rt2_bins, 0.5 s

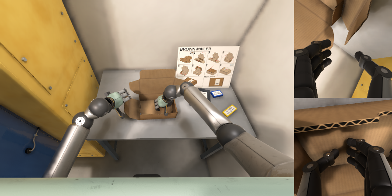R 602 -96 875, 23 13 -96, -7 99 12, 15, tips 0 -17 145, 23 16 147, 0 15 147, -23 15 147. L 561 145 1030, 70 -20 -69, -25 84 -49, 50, tips 0 35 145, 23 -33 146, 0 -33 147, -23 -33 147. Base. Head 0 54. Camera 121 2 1644, 58 0 -81, 0 -100 0

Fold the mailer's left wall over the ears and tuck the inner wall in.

0 128 128 128 135 129 130 224 128 128 128 128 127 128 128 128 128 128 128 128 128 145 114 47 144 180 152 128 128 128 128 128 128 128 128 128 128 128 128 128 128 128 128 128
